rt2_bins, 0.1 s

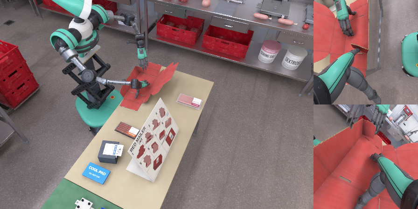R 578 -82 796, 0 3 -100, -5 100 3, 96, tips 15 -37 105, 21 130 107, 4 131 108, -13 131 104, -31 124 85. L 433 188 865, -21 27 -94, -57 74 34, 96, tips 22 31 114, 21 -140 100, 5 -153 102, -18 -145 98, -38 -123 85. Base. Camera 1221 -1162 2119, -27 59 -77, 90 43 1

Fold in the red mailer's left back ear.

0 128 128 128 128 128 128 0 128 128 128 128 128 128 128 128 128 128 128 128 128 128 128 123 132 124 124 123 136 0 128 128 128 129 129 130 128 128 128 128 128 128 128 128 128 128 128 128
